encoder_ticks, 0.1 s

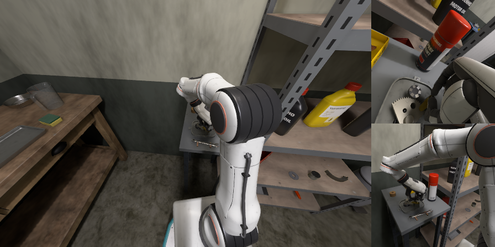R joints -8 15 102 -62 106 102, 526 -55 58, 2 0 -100, -50 -86 -1, 0, tips 24 52 155, 26 80 157, 9 64 89, -14 61 79, -31 60 72. Torso joints 477. Base. Camera 22 146 616, 70 -9 -70, -13 -99 0
1959,2218,3204,1343,3256,3210,0,24,52,155,26,80,157,9,64,89,-14,61,79,-31,60,72,477,0,0,2048

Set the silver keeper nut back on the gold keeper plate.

2004,2299,3097,1374,3420,3308,0,25,61,151,27,73,153,9,64,89,-14,62,79,-31,60,72,477,0,0,2048
